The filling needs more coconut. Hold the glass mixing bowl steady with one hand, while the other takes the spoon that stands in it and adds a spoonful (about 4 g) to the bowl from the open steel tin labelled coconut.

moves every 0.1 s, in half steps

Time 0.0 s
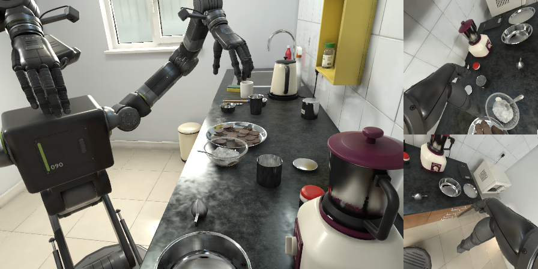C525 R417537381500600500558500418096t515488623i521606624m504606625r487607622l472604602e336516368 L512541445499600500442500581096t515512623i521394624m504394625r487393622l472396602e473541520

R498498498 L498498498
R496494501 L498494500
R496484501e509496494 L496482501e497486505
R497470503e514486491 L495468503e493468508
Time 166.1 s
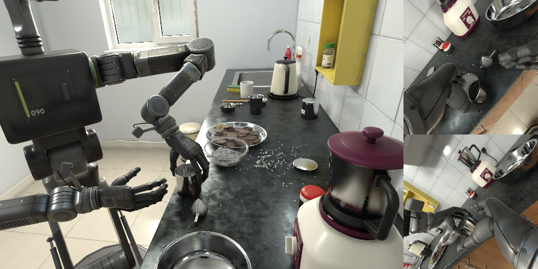C525 R452600400564500577577500436096t515490624i522603625m504604625r487604622l472602604e326600366 L477610414500600500413500549082t514502624i521405626m504405625r487409622l473409609e492533491

Lt500510500m500490500r500485500l500488495
Li500495499
Ll499494497
Lr500499500
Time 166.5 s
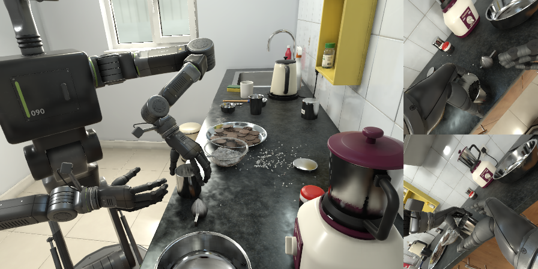C525 R452600400564500577577500436096t515489624i522604624m504604626r488605622l472602604e326600366 L477610414500600500413500549096t514509624i521400626m504397625r487397622l473400605e492533491

hold
Li500495499
hold
L496496501
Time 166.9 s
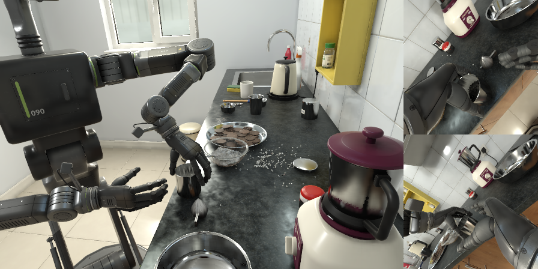C525 R452600400564500577577500436096t515489624i522604624m504604626r488605622l472602604e327600366 L477610414500600500413500549096t515510624i521397625m504397625r487396622l472400604e492533491

L496494501i500499500
L498488500
L498478500
L498464498
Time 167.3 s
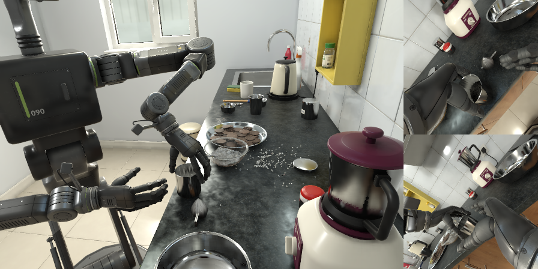C525 R452600400564500577577500436096t515489624i522604624m504604626r488605622l472602604e327600366 L477608414499600500413500549096t515510624i521397625m504397625r487396622l472400604e492532491

L503452497
L518446496500496498500e495474513
Re502494498 L537446492500492498500
L563452486500486500500
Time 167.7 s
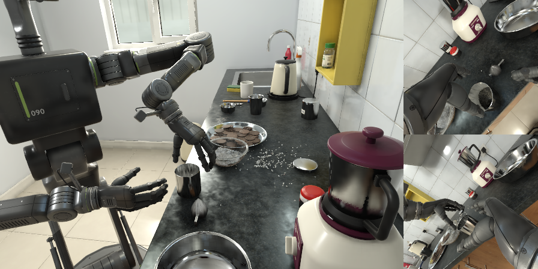C525 R452600401564500577577500436096t515489624i522604624m504604626r488605622l472602604e326600366 L483597413500600499411500546096t515510624i521398625m504397625r487396622l472400604e491528494

L585460485500482500500
L596472491502478500500
L602478498502474498500
L603490512500470498500
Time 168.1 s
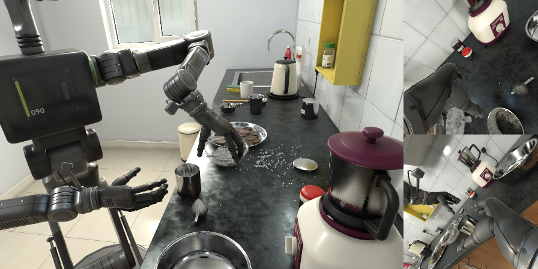C525 R453600401564500577577500436096t515489624i522604624m504604626r488605622l472602604e327599366 L504592411500600500405500530096t515510624i521398625m504397625r487396622l472400604e491526496

R498498500 L602502525500468498500
R500500502498502500500 L602510535500466498500
R505502505498504500500 L603514539500464500500
R508504510498506500500 L601514539500464500500
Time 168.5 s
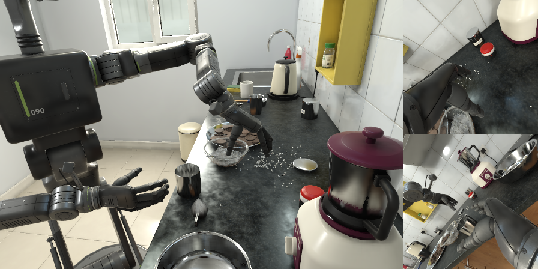C525 R454601401565501576576500435096t515489624i522604624m504604626r488605622l472602604e327602369 L526595419499600500400499505096t515510624i521398625m504397625r487396622l472400604e491528497

R513508512498510502500 L601514539500466498500
R517514511497514505500 L601514539500466498500e502500481
R521516510497516505500 L601514541502466498500e502500473
R521516512495516503500 L598514538502466498500
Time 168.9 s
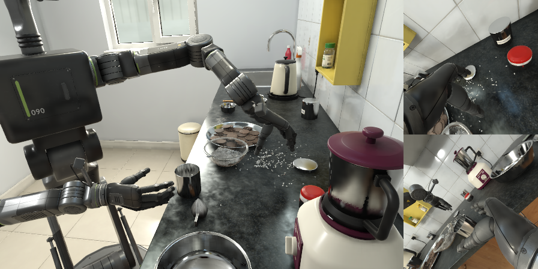C525 R458604403572504569569500428096t515489624i522604624m504604626r488605622l472602604e329614387 L548598427499600500402499480096t515510624i521398625m504397625r487396622l472400604e492529494

R521516512495516503500 L592518535500470498500
R519514510497514505500 L583522533500478498500
R514510509499512504500 L572528531500486498500
R510506506498508502500 L561532527502492498500
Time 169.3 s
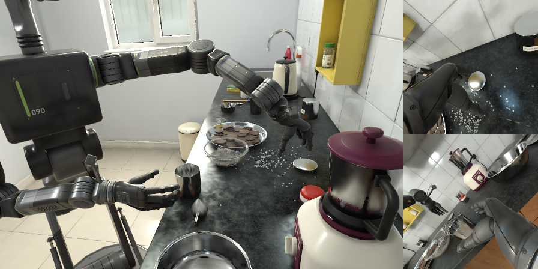C525 R462607405578508562562500422096t515489624i522604624m504604626r488605622l472602604e333618403 L565604434499600500406499466096t515510624i521398625m504397625r487396622l472400604e492533486

R505504505498506500500 L552534523
L544534521
L537530519
L525520513
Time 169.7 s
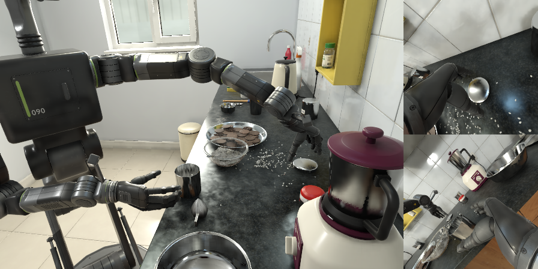C525 R463608405579509560561500420096t515489624i522604624m504604626r488605622l472602604e334619407 L574611438499600501406500466096t515510624i521398625m504397625r487396622l472400604e492540479

L516512509
hold
hold
hold
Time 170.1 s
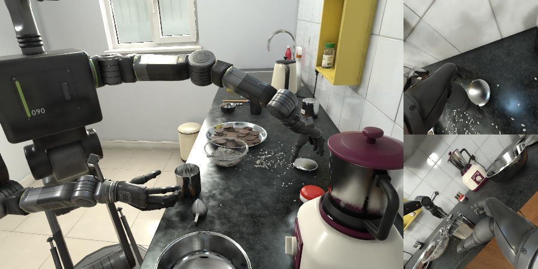C525 R463608405579509560561500420096t515489624i522604624m504604626r488605622l472602604e334619407 L577613439500600501406500466096t515510624i521398625m504397625r487396622l472400604e492542477

hold
hold
hold
hold
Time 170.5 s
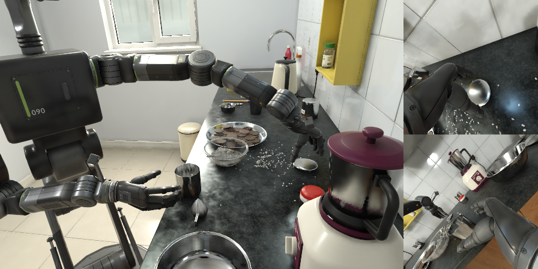C525 R463608405579509560561500420096t515489624i522604624m504604626r488605622l472602604e334619407 L577613439500600501406500466096t515510624i521398625m504397625r487396622l472400604e492542477

R496496501
hold
hold
hold
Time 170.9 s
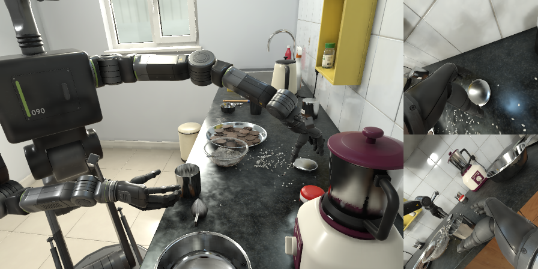C525 R463607405579509560561500420096t515489624i522604624m504604626r488605622l472602604e334619407 L577613439500600501406500466096t515510624i521398625m504397625r487396622l472400604e492542477

hold
hold
hold
R503500503 L498500500t500497501i500501500m500502500r500502500l500501500
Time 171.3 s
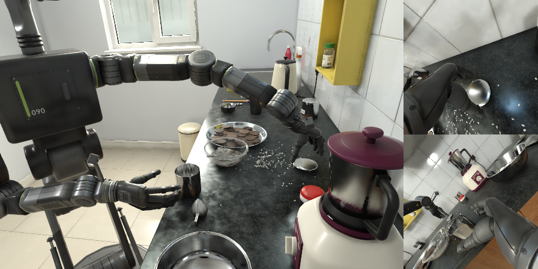C525 R463607405579509560561500420096t515489624i522604624m504604626r488605622l472602604e334619407 L577613439500600501406500466096t515510624i521398625m504397625r487396622l472400604e492542477

R512502508 L498504500t500496501i500499500m500501500r500503500
R521502512e522496499 L496508501t501489502i500502500m500502500
R528502514e528494496 L496512499t500499500i500500499m500502500r500502500
R528504516e530492497 L496514499t500495501
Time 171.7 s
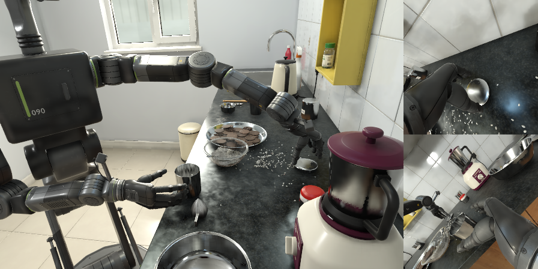C525 R468608408579509560561500421096t515489624i522604624m504604626r488605622l472602604e338618407 L577615439500600501406500466087t515503625i521404627m504399625r487399622l473404606e492543476

R529504520e531492501 L496516499498500500500t500504499i500495499
R527502519e529492502 L496516501t500499500
R523500520e528494504 L496514501t500493501i500498499m500502500
R520498518e526494507 L496508499t500484502i500504501m500505500
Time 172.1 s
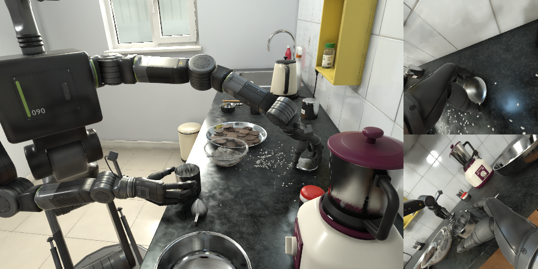C525 R474609412579509560561500421096t515489624i522604624m504604626r488605622l472602604e343617407 L577619439500600500406500466083t515500626i521403627m504400625r487400622l473404606e492545475

R520500518e524494507 L496506501t500504499i500499499m500501500
R515498513 Lm500499500
R510498508 Lt500513498i500497499
R503498505 Lt500506499i500495498
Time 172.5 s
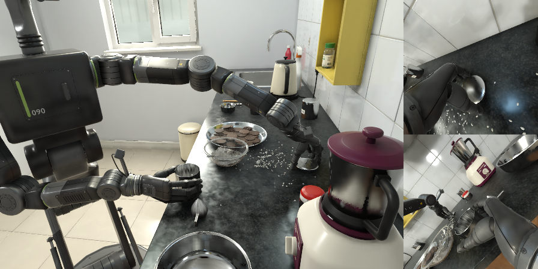C525 R478609415579509560561500421096t515489624i522604624m504604626r488605622l472602604e347616408 L577620439500600500406500466089t515507624i521405627m504401625r487400622l473404606e492546475

Lt500501500
Li500495498
hold
hold
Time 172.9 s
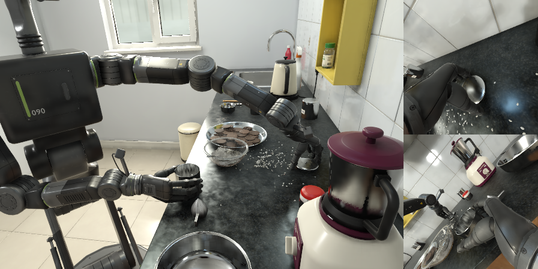C525 R478609415579509560561500420096t515489624i522604624m504604626r488605622l472602604e347616408 L577620439500600500406500466089t515507625i521404627m504401625r487400622l473404606e492546475

Rt500503501i500499501l500499501
Rt500508501i499490501m500494500r500494500l500495503
Rt500514501i499485501m500489500r500489500l500490504 L496498501
Rm500489500r500488500l500491504
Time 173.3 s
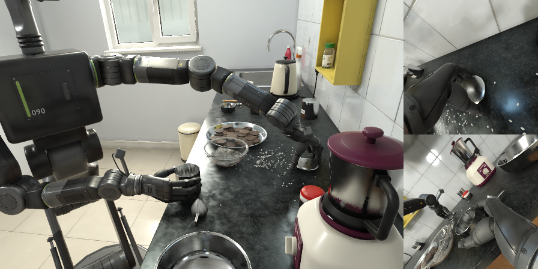C525 R478609415579509560561500420079t515500625i521592626m504597625r488597622l473593608e347616408 L577620439500600500406500466089t515506625i521404627m504401625r487400622l473403606e492546475

Rt500509500i500491500m500488500r500488500l500490503 L496500499
Rt500510500i500502500m500488500r500488500l500495501
Rt500498500m500488500r500488500l500497500 L496500501
Rt499506500i500499500m500501500r500501500l499505499
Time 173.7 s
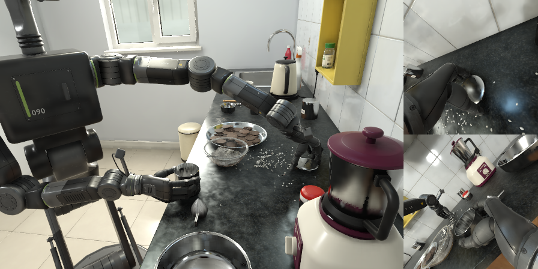C525 R478609415579509560561500420074t516500624i521592626m504586626r487586622l473584611e347616408 L576621439500600500406500466089t515506625i521404627m504401625r487400622l473403606e491546475

Rt499516500i500492500m500502499r500500499 L497500503
Rt500528499i500488500m500502499r500500499l499505499 Li500498499
Ri500490500m500496499r500498500 L496500501i501497498
Ri500488500m500493500r500496501 Li501496498
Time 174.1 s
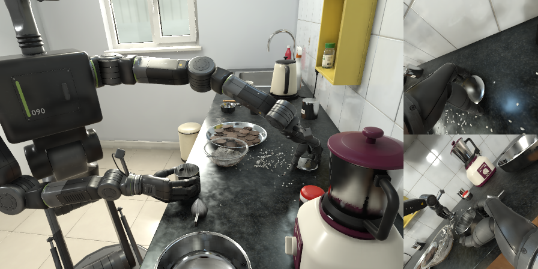C525 R478609415579509560561500420069t515506625i521589626m504590625r487590621l472589609e347616408 L577621439500600500406500466089t515506625i521405627m504401625r487400622l473403606e491547475

Rm500492500 L496496501i501495497m500499500
Li501491495
Rr501496500
Li500498499
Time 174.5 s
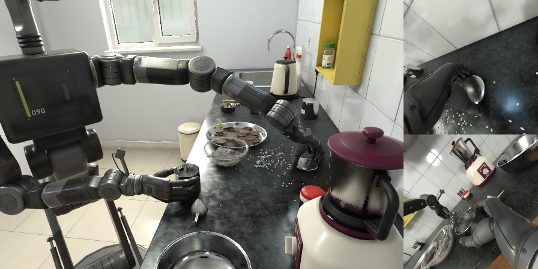C525 R478609415579509560561500420068t515506625i521589626m504589625r487590622l472589609e347616408 L577621439500600500406500466093t515506625i522398623m504400625r487400622l473403606e491547475

Li499502502
hold
hold
hold
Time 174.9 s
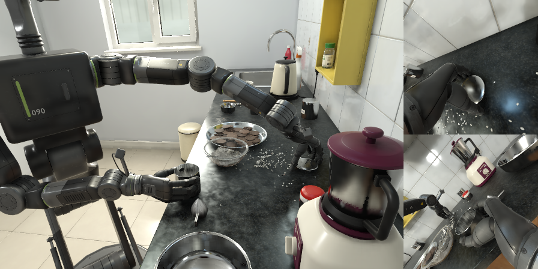C525 R478609415579509560561500420068t515506625i521589626m504589625r488590622l472589609e347616408 L576621439500600500406500466092t515506625i521399625m504400625r487400622l473403606e491547475

Li500501500
hold
hold
hold
